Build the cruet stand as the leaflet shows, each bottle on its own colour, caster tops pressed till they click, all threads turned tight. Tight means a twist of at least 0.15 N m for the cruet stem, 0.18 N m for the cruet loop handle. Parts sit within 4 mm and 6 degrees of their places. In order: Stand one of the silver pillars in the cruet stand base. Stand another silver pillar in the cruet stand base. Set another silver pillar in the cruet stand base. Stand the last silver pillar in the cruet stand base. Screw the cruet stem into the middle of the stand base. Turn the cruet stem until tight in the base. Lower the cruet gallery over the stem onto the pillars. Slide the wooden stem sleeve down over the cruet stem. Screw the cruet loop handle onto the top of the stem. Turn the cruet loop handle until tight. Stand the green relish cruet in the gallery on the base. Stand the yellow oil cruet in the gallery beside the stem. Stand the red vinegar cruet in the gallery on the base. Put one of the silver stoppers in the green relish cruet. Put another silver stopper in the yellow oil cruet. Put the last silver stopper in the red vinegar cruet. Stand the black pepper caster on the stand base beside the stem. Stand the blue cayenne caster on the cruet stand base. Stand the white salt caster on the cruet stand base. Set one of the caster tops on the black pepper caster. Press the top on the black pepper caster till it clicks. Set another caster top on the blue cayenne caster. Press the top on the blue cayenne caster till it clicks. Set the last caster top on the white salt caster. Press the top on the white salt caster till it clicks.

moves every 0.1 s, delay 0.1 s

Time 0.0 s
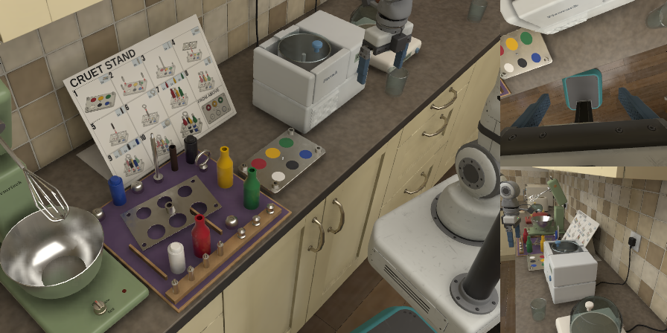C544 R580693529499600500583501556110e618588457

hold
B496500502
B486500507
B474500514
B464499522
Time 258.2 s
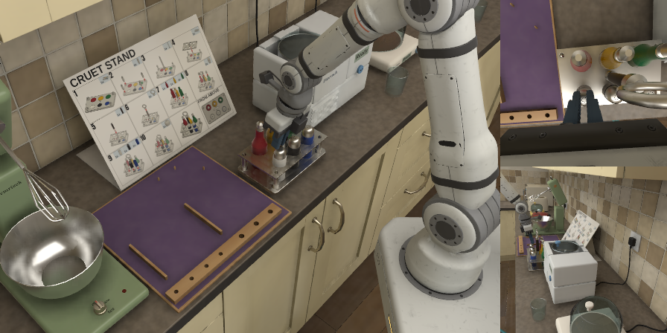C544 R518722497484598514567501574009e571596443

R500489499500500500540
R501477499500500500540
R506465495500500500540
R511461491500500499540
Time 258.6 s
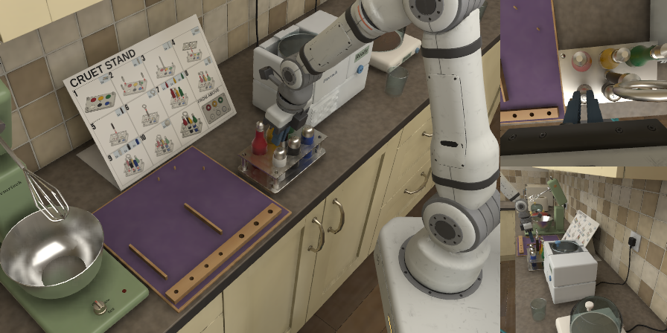C544 R518718497484598514567501574009e574595441

R518463485500500499532
R522470480
R521482481
R516492486
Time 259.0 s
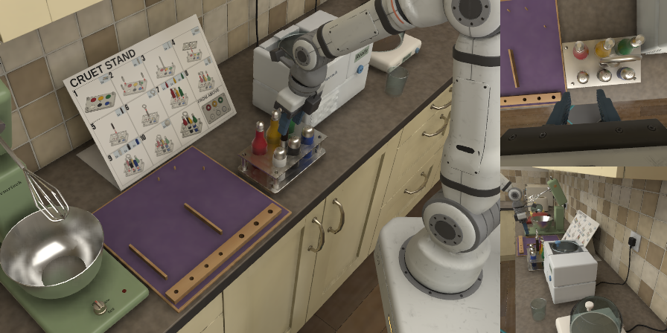C544 R525703491484598514567500574045e586590429

R508499493
hold
hold
hold
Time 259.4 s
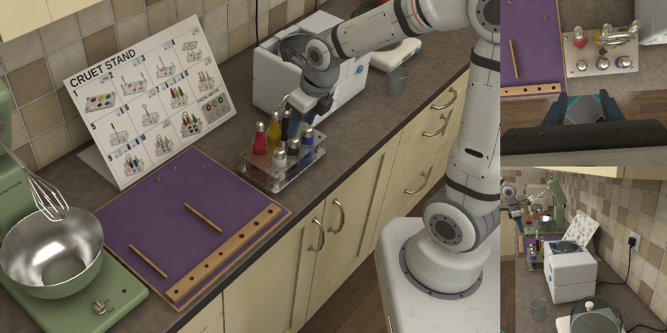C544 R529701487484598514567500574050e590588424

hold
hold
hold
hold
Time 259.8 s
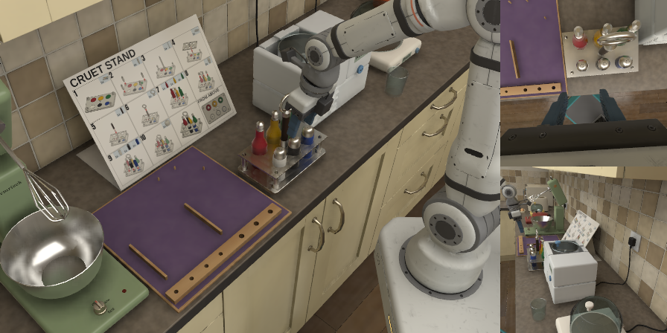C544 R529701487485598514567500574050e590589424

R501500500
hold
hold
hold
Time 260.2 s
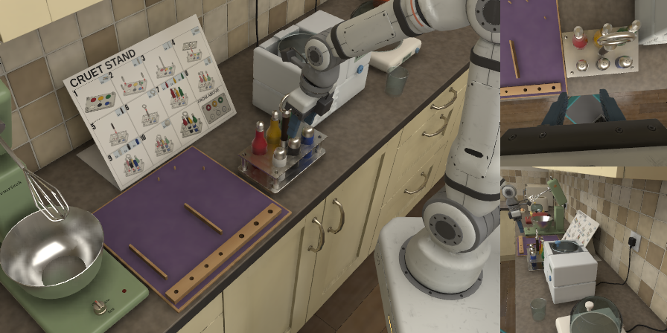C544 R529701487485598514567500574050e590589424

done
